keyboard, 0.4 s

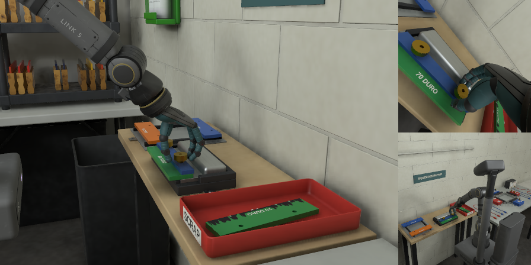R -39 280 806, -1 100 -2, 92 2 38, 34, tips 13 16 104, 20 62 105, 5 63 105. Base. Camera 342, 0 27 96, 100 0 0

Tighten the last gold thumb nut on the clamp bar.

> r1 q36
